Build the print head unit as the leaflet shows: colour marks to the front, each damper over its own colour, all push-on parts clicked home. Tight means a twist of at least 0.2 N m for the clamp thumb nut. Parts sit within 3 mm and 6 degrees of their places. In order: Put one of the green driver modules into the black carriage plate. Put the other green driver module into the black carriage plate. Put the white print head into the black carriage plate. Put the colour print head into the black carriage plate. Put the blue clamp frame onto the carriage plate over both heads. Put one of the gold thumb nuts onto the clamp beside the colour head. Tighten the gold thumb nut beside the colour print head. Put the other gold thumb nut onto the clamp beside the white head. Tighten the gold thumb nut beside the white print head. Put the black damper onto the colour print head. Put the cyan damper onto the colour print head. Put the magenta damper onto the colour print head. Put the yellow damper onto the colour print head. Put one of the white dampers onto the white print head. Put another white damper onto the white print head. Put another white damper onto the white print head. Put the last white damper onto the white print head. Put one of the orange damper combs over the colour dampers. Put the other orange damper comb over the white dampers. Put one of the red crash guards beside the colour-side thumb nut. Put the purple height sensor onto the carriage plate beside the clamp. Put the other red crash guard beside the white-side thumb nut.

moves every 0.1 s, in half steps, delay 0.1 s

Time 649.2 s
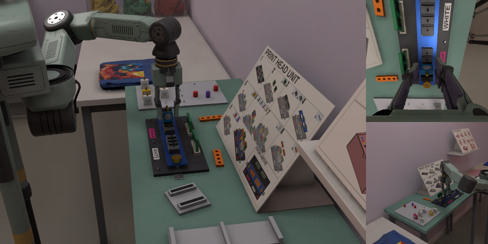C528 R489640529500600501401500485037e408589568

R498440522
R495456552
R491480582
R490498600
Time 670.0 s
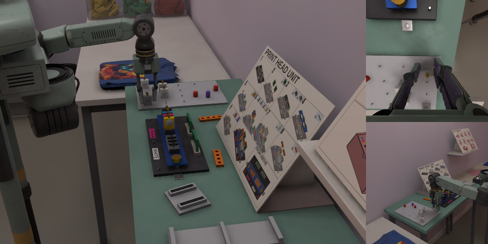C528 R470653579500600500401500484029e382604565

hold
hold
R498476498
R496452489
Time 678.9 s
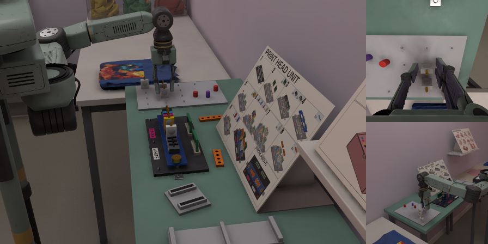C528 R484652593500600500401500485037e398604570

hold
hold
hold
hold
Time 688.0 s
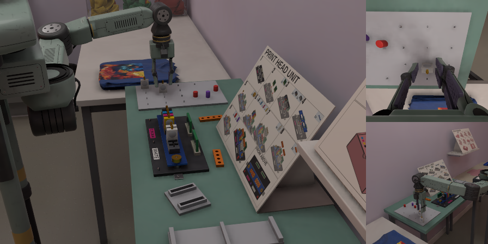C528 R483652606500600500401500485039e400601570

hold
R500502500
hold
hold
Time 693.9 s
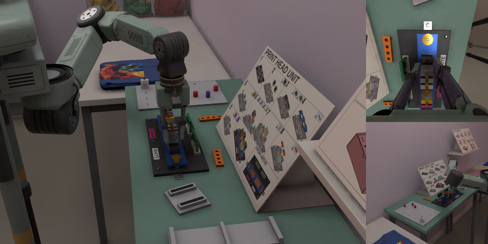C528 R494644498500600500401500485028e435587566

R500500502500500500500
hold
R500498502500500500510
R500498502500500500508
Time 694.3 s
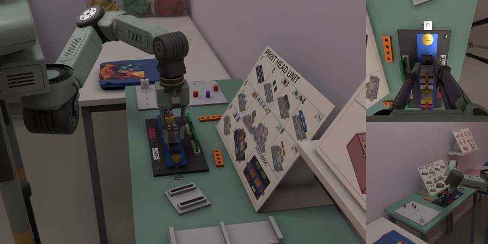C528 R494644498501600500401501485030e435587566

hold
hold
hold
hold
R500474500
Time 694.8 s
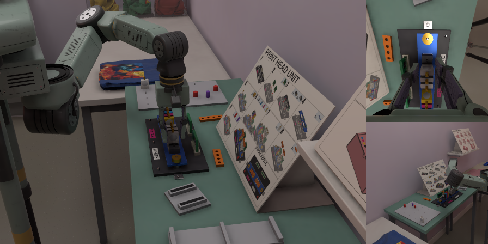C528 R494644498501600500401501485037e434587566

R499452504500500500503
R495452534
R488468567
R485484595
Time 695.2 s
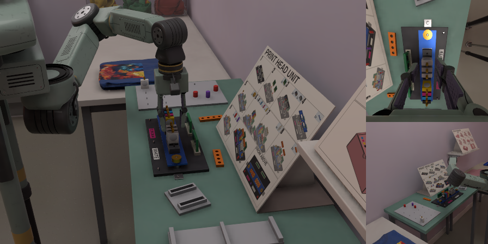C528 R493635505501600499401501485040e428587567

R482496609
R481504611e420534512
R479506612e415506497
R477506614e418504493
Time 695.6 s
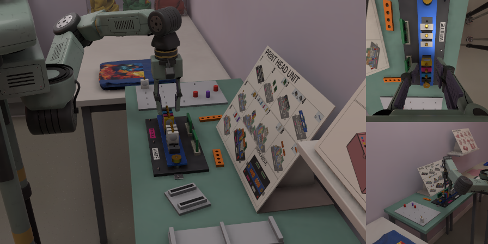C528 R489635528501600499401501485040e410594570

R475504611502502500500e432508492
R475504613e436494485
R473504611e444492484
R471504610e455506491
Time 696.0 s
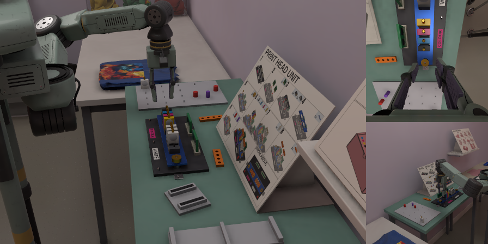C528 R484636552500600499401500486040e396594567

R471504610e465512493
R469506612e466490485
R467504610e472486486
R467504610e483498494
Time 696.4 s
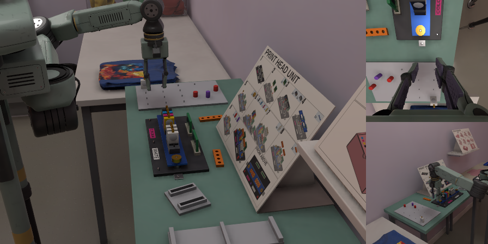C528 R477637575500600499401500486040e389594565

R467504610
R467506610
R468504608
R468504608
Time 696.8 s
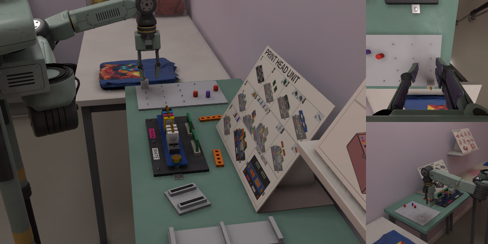C528 R470638599501600499401501486040e388597566

R470506606504502501500
R480518576
R488528547
R496522520
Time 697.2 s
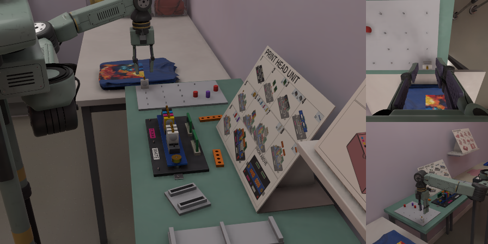C528 R465641615500600499401500487040e391599567

hold
hold
hold
hold
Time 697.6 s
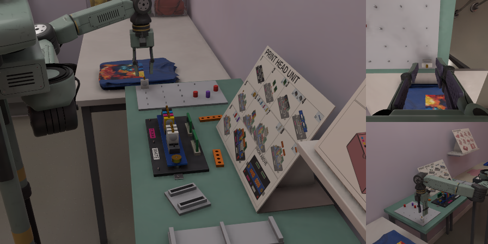C528 R465642616500600500401500487040e390600567

hold
R502498500
hold
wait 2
R500522498500498500500
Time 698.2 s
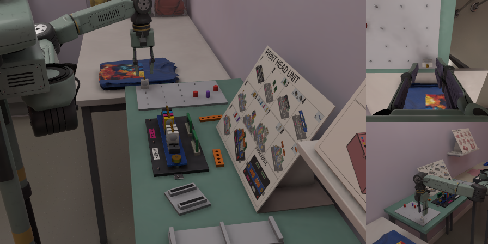C528 R465642616500600500401500487040e391600567

R500544498500496500500
R500554500
R500546500500498500480
R500528500
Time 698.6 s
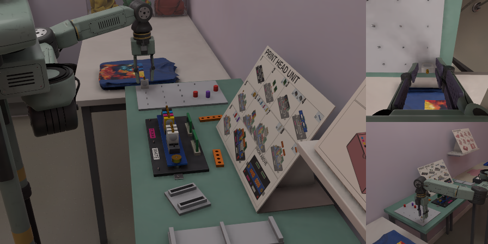C528 R465652616500600500401500485039e389604568

R500512500
hold
hold
hold
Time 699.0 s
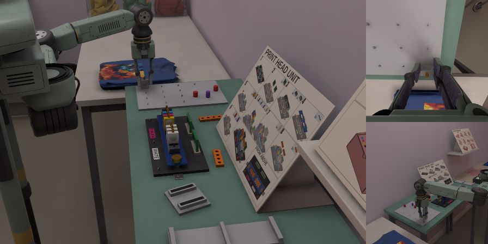C528 R465653616500600500401500484029e389605568

hold
R500476498
R502450492
R506436469
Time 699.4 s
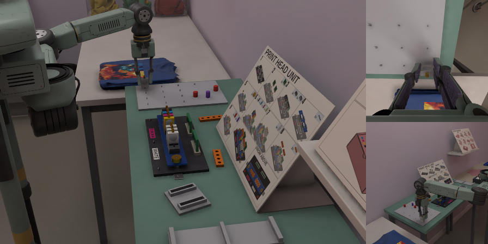C528 R465648615500600500401500484028e389602568

R510446441
R513462415
R515476397
R519486388
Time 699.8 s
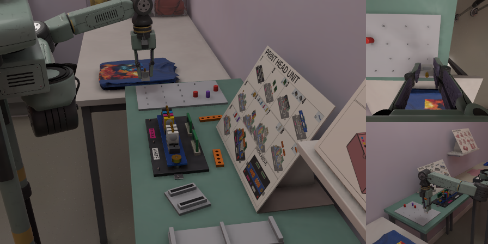C528 R468639599500600501401500484028e386597565

R519486386
R519486388
R521486388
R523488386
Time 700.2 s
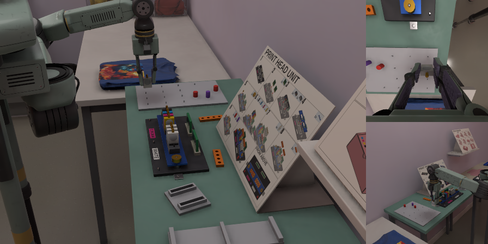C528 R472636575500600501401500484028e384594563

R523488388
R525486389e523468497
R528486391e531466498
R530486392e541466500
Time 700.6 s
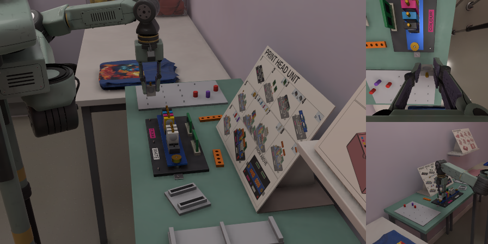C528 R477634551500600501401500484028e388587562

R531486390e550470504
R533486388e568490516
R535486389498502500500e580488516
R537486391e591490513
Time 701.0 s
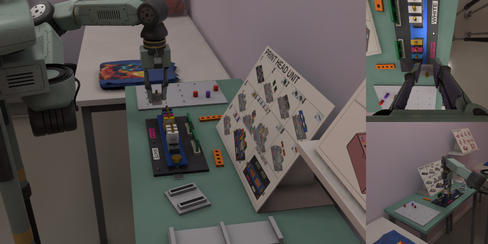C528 R483631529500600501401500485028e402583564

R539486390e604494511
R538486394e614504509
R536488393e615496497
R533502401e614504491
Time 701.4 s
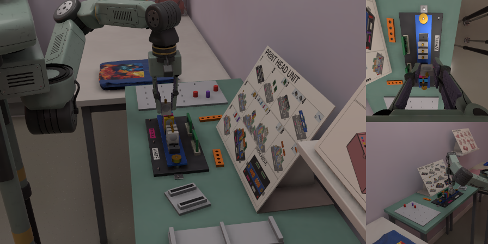C528 R491628506500600501401500485028e425581565

R530516412e599504486
R519538445
R509550477
R501552496e516540513
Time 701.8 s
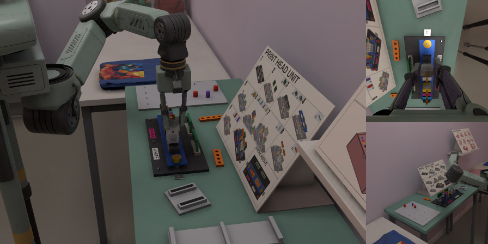C528 R495635493500600501401500485028e439582563

R500544500e521552517
R500528500e516538511
hold
hold
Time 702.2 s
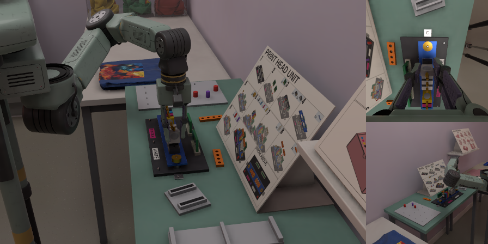C528 R495641493500600500401500485028e442590565

hold
R502500500
hold
hold
R500504500
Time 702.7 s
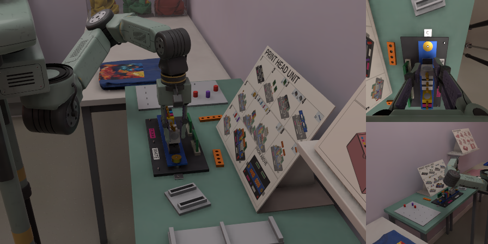C528 R495641493500600500401500485028e442590565

R498506500
R498508500
R500510500
R500512500
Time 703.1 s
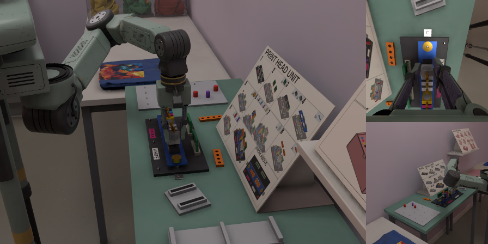C528 R495642493500600500401500485028e442590566

R500512500
R500512500
R500510500
R500512500
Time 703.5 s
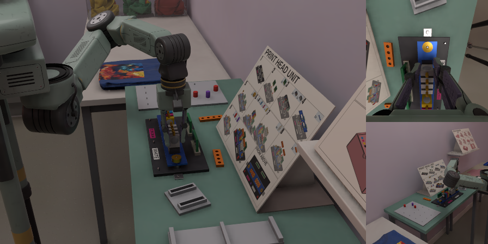C528 R495644493500600501401500485028e442591566

R500518500
R500522500
R502502500500500500500
R502498500
